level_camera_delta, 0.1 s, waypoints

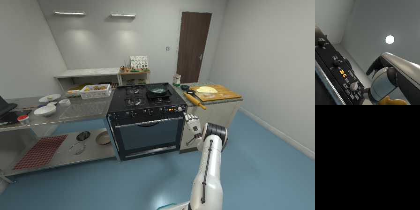R 267 634 803, -19 1 98, -31 -95 -5, 31, tips 21 30 177, 21 103 178, 9 61 105, -14 58 93, -31 55 84. Base. Head -12 32. Camera 1452, 0 53 85, 100 0 0

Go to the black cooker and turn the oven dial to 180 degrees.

R500499497501499500501t500500500i500500500m500501500r500500500l500500499 B500501500 E496500
